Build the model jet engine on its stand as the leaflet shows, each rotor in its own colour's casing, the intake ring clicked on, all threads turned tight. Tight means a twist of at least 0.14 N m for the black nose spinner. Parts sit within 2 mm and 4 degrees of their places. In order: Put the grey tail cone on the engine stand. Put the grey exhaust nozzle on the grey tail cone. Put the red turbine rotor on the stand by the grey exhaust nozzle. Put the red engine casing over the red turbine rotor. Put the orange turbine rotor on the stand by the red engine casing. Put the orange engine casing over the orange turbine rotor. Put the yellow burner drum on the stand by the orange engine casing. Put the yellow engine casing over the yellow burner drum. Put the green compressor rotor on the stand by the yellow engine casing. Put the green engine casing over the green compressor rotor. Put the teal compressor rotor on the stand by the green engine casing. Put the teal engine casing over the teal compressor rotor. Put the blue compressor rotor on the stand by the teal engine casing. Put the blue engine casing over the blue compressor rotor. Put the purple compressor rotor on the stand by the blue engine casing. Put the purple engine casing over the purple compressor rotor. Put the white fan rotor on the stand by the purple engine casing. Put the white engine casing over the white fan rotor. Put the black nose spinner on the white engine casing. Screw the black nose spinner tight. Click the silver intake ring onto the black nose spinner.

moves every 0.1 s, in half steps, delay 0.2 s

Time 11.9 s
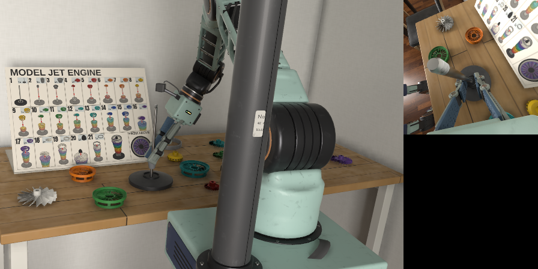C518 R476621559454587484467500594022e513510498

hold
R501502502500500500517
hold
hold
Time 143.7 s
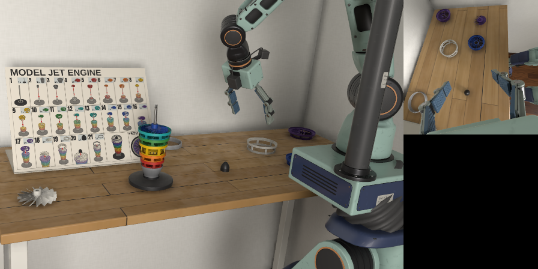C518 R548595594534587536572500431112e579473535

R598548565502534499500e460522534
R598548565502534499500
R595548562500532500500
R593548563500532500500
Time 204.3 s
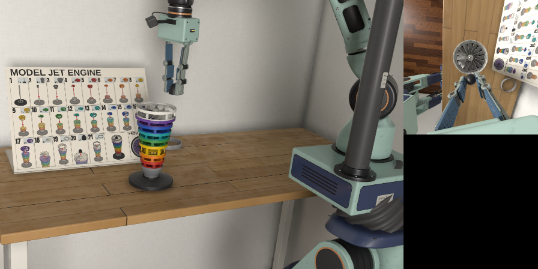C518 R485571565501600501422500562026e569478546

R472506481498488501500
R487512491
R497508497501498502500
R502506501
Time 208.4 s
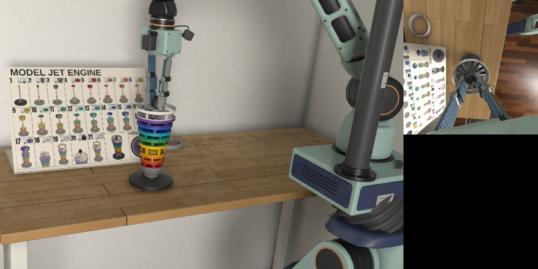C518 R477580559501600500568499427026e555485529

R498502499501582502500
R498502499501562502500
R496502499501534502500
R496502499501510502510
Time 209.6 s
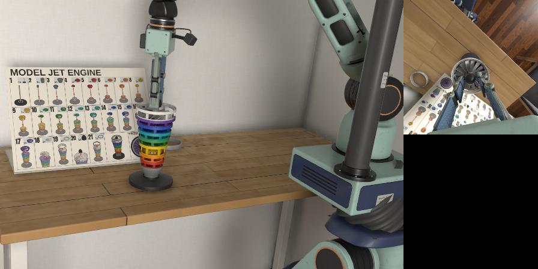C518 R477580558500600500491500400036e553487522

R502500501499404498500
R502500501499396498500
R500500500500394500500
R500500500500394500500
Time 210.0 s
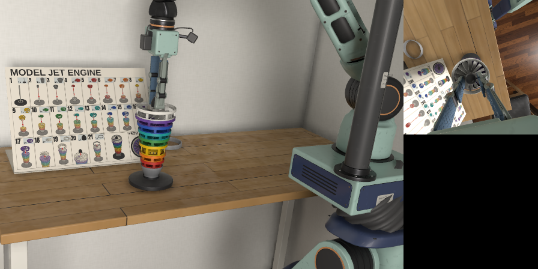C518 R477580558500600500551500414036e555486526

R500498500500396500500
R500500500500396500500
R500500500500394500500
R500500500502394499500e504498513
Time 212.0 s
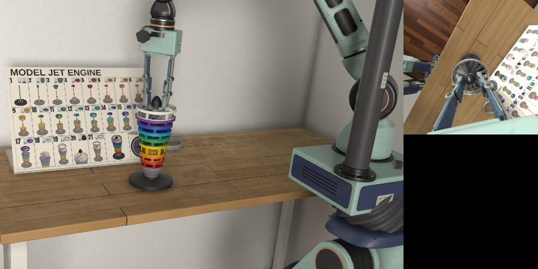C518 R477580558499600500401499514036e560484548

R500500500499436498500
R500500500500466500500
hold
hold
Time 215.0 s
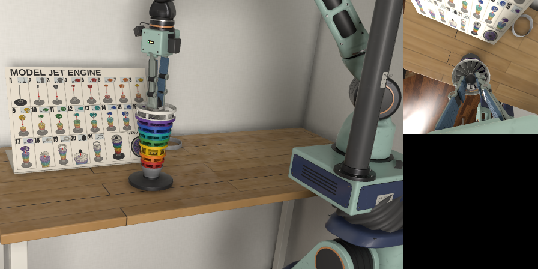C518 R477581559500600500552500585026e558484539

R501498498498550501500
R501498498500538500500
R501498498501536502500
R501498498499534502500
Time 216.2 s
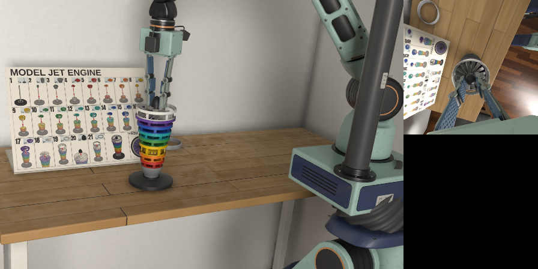C518 R477581559500600500584500445026e556485530

R499498498501602502500
R499498498501586502500
R500498500501564502500
R500498500500534500500
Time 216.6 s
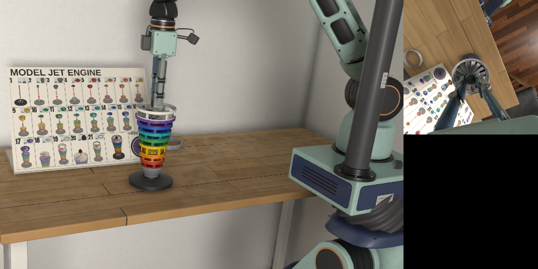C518 R477581559500600500519500402026e554486524

R500498500500512500511
hold
hold
hold
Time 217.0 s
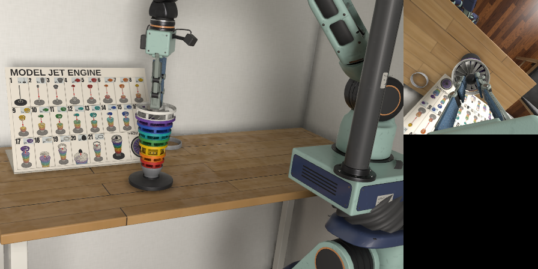C518 R477581558500600500488500401028e553487523

hold
hold
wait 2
R500500500502474499500
R500500500502446499500
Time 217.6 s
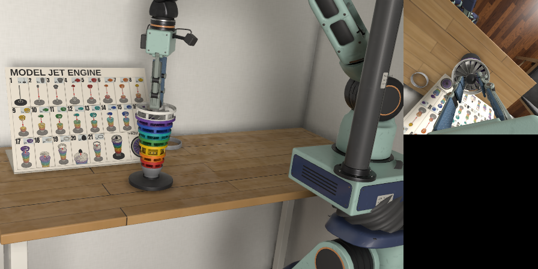C518 R477581559500600500488500401037e554487523

R500500500500422500500
R500500500500406500500
R500500500500396500500
R499500498500394500500
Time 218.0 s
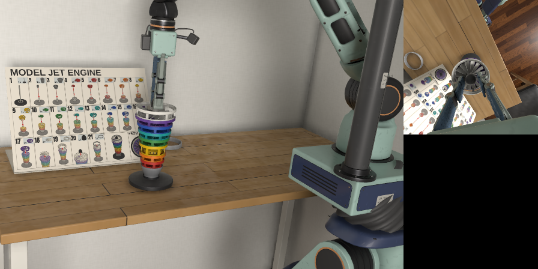C518 R477581559500600500534500406037e554486525

R500500500500394500500
R500500500502396499500
R500500500502394499500
R500500500499394498500
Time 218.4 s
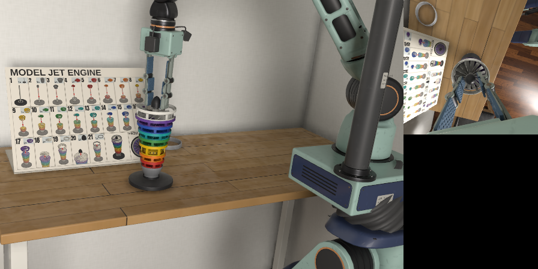C518 R477581558499600500591501458037e556484530

R500500500499394498500
R500500500500394500500e502498514
R500500500500394500500
R500500500500394500500
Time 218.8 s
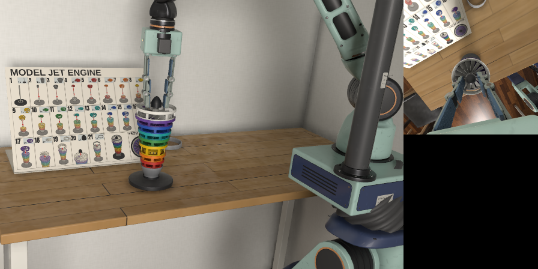C518 R477581558500600500593500537037e557484535

R499500502500396500500
R500500500502394499500
R500500500502394499500
R500500500499394498500
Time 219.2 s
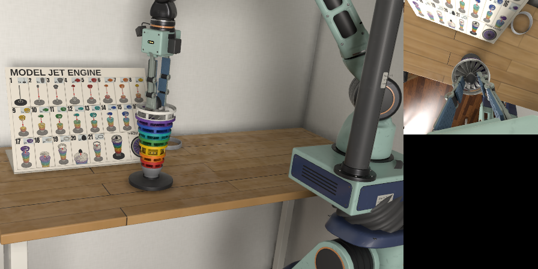C518 R477581559500600500538500593037e558483539

R498500501499394498500
R500500500500396500500
R500500500500396500500
R500500500500394500500
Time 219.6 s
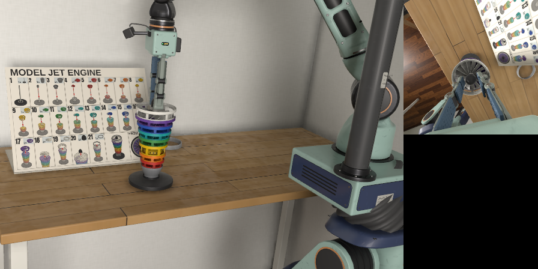C518 R477581558500600500459500591037e559484543

R500502500500394500500
R500500500502394499500e503502512
R500500500502394499500
R499500498500398500500
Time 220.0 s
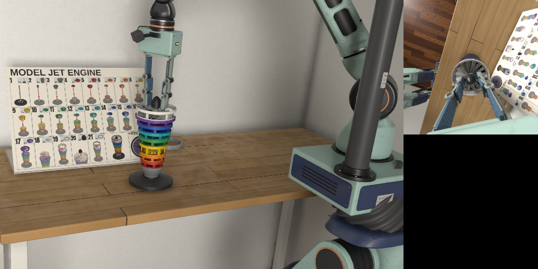C518 R477581558500600500406500533037e560484548

R500500500500418500500
R502500499500436500500
R502502499500466500500
R500502500500490500500
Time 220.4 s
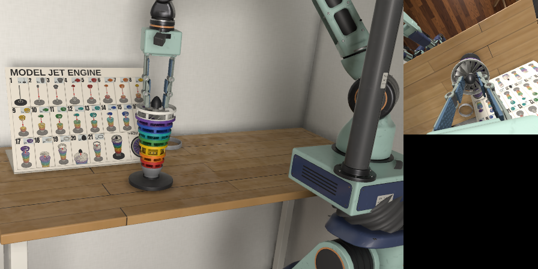C518 R477580558500600500406500465037e561485551

hold
hold
R500498500500500500463
hold
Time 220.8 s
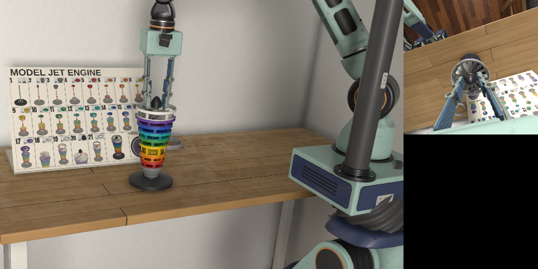C518 R477581558500600500410500456037e561485552

hold
hold
hold
hold
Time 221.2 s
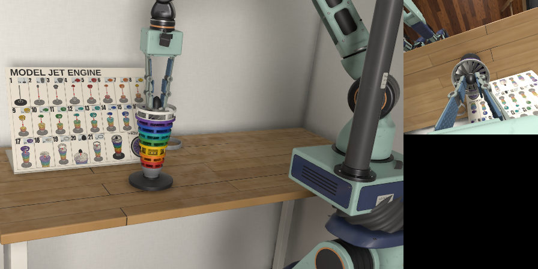C518 R477581558500600500410500456027e561485552

R498500501500504500500
R498500501500526500500
R498500501500550500500
R498500501500576500500
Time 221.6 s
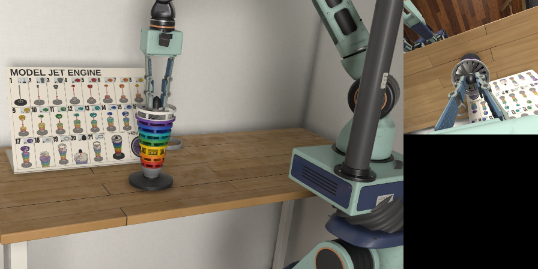C518 R477581558500600500409500459026e561485552

R498500501500596500500
R498500501498604501500
R498500501501606502500
R500500500501606502500
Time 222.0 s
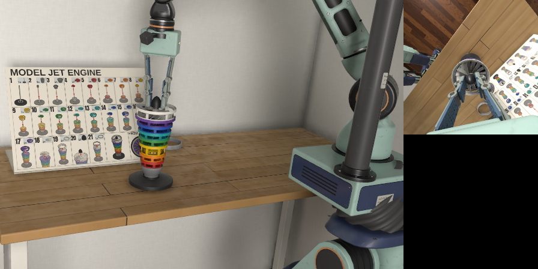C518 R477581558500600500402500520026e560484549

R500500500501608502500
R500500500501606502500
R500500500501604502500e497496474
R502500499501606502500
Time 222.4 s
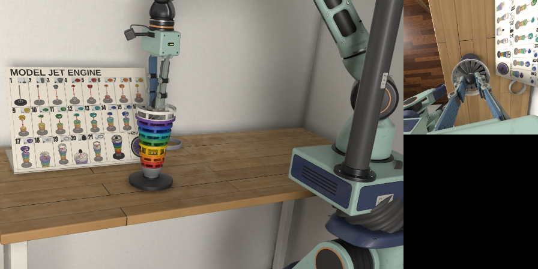C518 R477581558500600500447500585026e559484545

R502500499501608502500
R502500499501608502500
R502500499500606500500
R501500498500604500500
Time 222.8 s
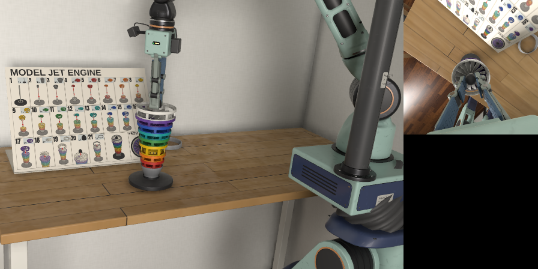C518 R477581559500600500525500597026e558484540

R501500498500604500500
R501500498501606502500
R501500498501606502500
R501500498500606500500
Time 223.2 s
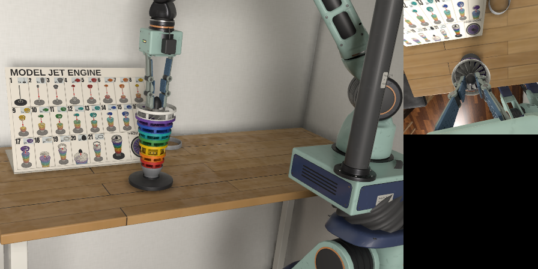C518 R477581559500600500587500550026e557484536

R501500498498604501500e495504474
R501500498499604502500
R501500498501606502500
R499500498501606502500
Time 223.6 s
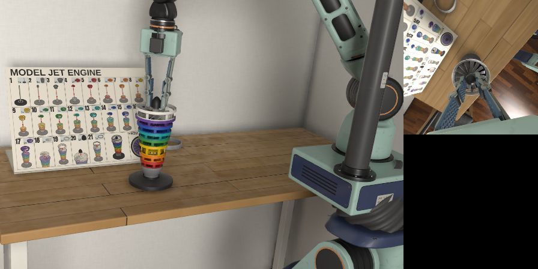C518 R477581559500600500598500482026e556484532

R500500500498604501500
R500500500501606502500
R499498498501602502500
R499498498501586502500
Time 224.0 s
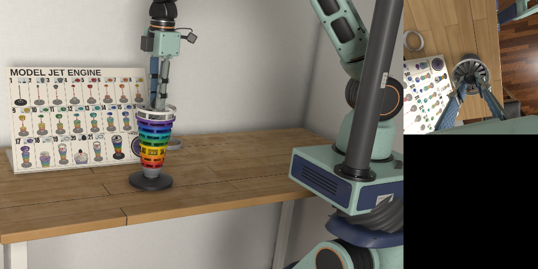C518 R477581559500600500547500412026e555486527

R500498500501564502500
R500498500501534502500
R500498500500512500511
hold
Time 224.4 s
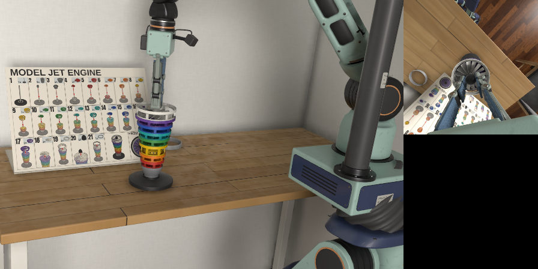C518 R477581559500600500490500400026e554487523

hold
hold
hold
hold
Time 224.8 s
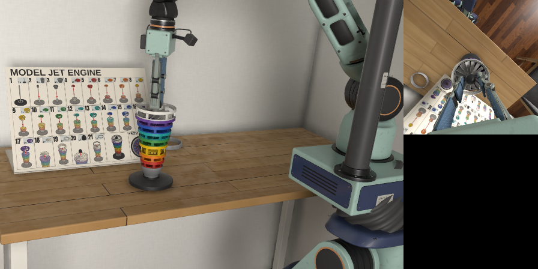C518 R477581558500600500488500401037e553487523

hold
R500500500500474500500
R500500500500446500500
R500500500500422500500
R500500500502404499500
R500500500500398500500
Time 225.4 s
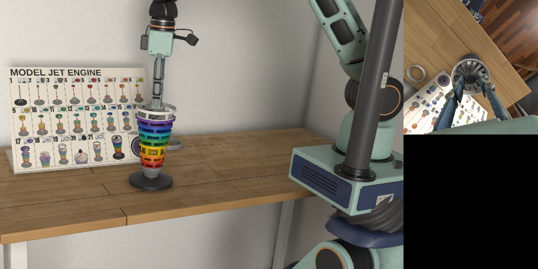C518 R477581558500600500508500400037e554486524

R500500500500394500500
R500500500500396500500e504496515
R500500500500396500500
R498500501500394500500
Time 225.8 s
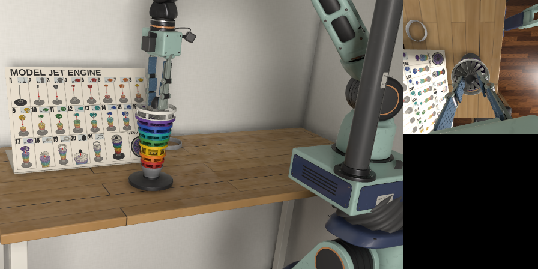C518 R477581558500600500575500434037e556485529

R501500502500394500500
R500500500500394500500
R499500498502396499500
R500500500502396499500
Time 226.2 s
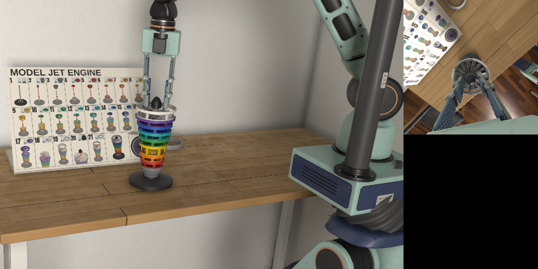C518 R477581559500600500600500508037e557484533

R500500500499396498500
R500500500499394498500
R500500500500394500500
R500500500500396500500
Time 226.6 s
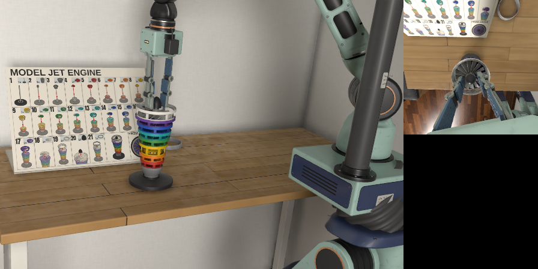C518 R477581558500600500564500577037e558484538

R500500500500396500500
R498502499500394500500e501502512
R500500500502394499500
R500500500502394499500
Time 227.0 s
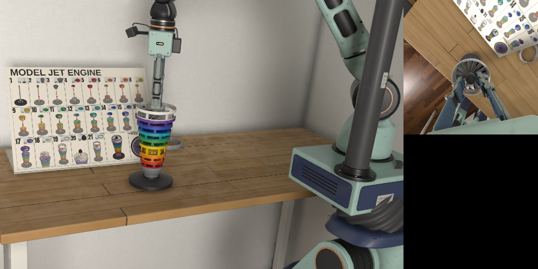C518 R477581558500600500489500599037e559484542

R500500500500394500500
R500500500499394498500
R500500500500396500500
R500502500500396500500
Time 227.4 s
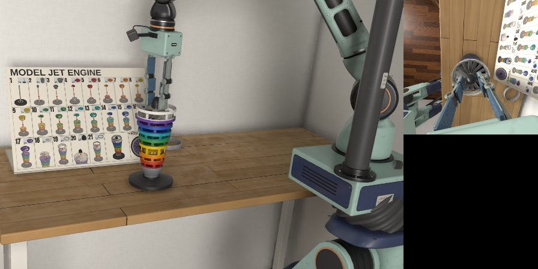C518 R477581558500600500420500560037e560484546

R500502500502398499500
R499500498502414499500
R501500498500436500500
R500500500500466500500
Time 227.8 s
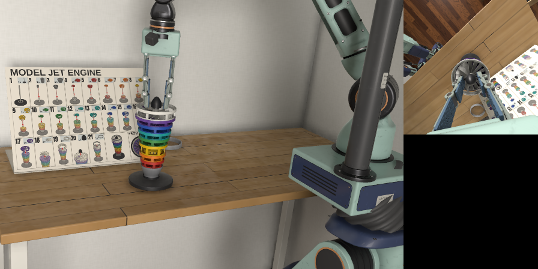C518 R477581558500600500401500485037e560485551

R500500500500490500500
hold
R500500500500500500500
R500500500500500500463
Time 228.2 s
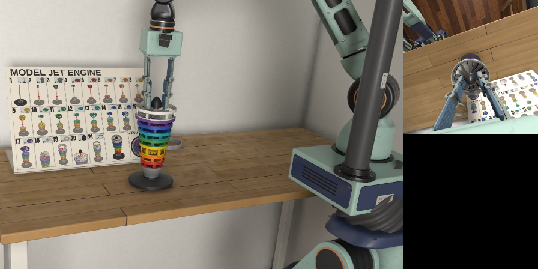C518 R477581558500600500410500456037e561485552

R500500500
hold
hold
R498500501
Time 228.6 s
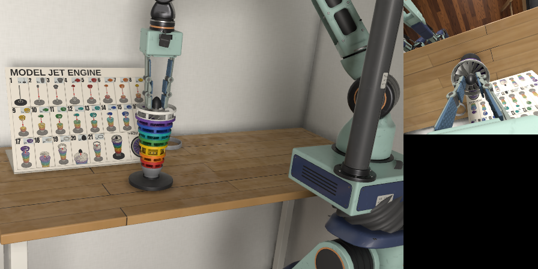C518 R477581558500600500410500456032e561485552

hold
R498500501500504500500
R498500501500524500500
R498500501500550500500
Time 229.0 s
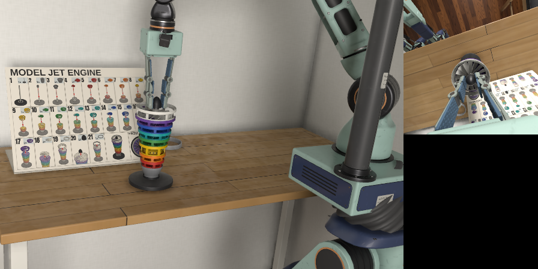C518 R477581558500600500410500457026e561485552

R498500501500576500500
R498500501500596500500
R499500502501604502500
R499500502501606502500
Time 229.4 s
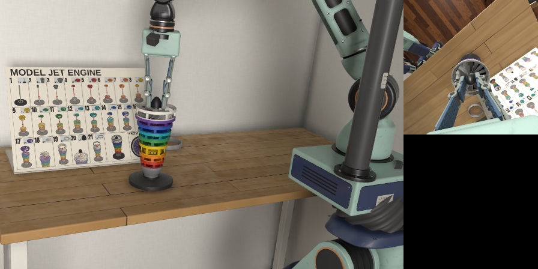C518 R477581558500600500400500500026e560485550

R501500502498604501500e497496474
R501500502501606502500
R502500501501604502500
R502500501500604500500
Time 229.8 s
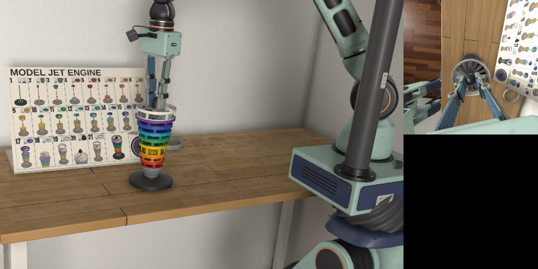C518 R477581558500600500431500572026e559484546

R502500499500606500500
R502500499500606500500
R504500499500606500500
R504500499500606500500
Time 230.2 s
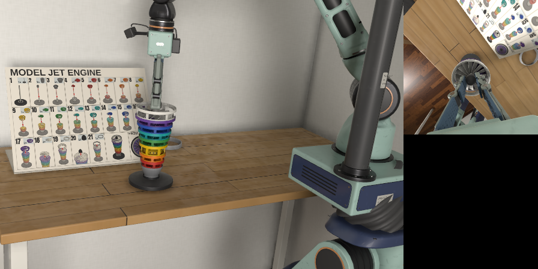C518 R476581559500600500504500600026e558484541

R504500499500604500500
R503500497500604500500
R503500497500604500500
R503500497500606500500
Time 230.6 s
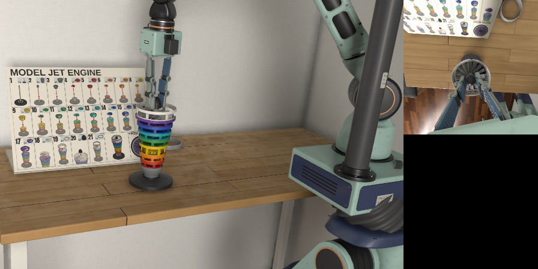C518 R477581559500600500575500566026e558484537

R501500498500606500500
R501498498500604500500e494502473
R501498498500606500500
R501498496500606500500
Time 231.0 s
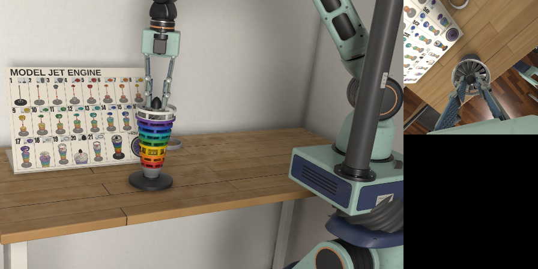C518 R477581559500600500600500492026e557484533

R501498498501606502500
R501498496501606502500
R499498498500606500500
R499498498498602501500
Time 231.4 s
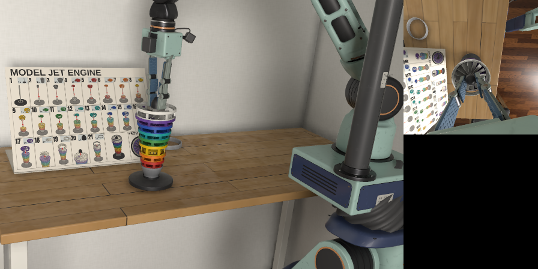C518 R477581559500600500563500422026e555485528

R499498498501586502500
R499498498501564502500
R500498500501536502500
R500498500500510500511
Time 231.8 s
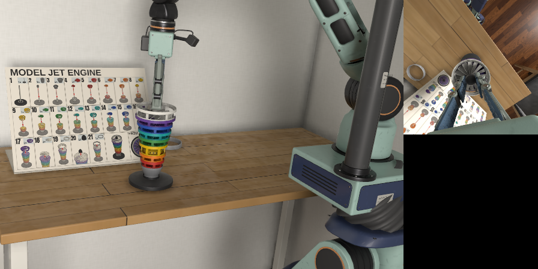C518 R477581558500600500498500400026e554486524

hold
hold
hold
hold
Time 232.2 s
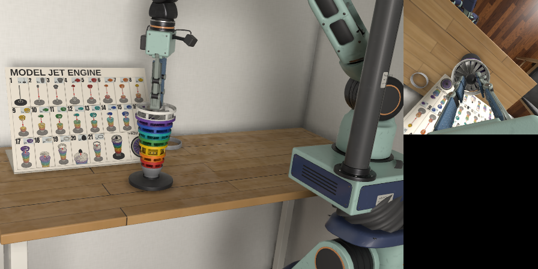C518 R477581558500600500488500401037e553487523

hold
R500500500
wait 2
R500500500500476500500
R500500500500448500500
R500500500500424500500
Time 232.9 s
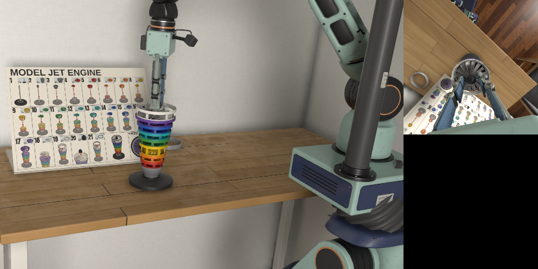C518 R477581558500600500491500400037e554487523

R500500500500404500500
R498500501500396500500e507496517
R498500501500394500500
R498500501500394500500
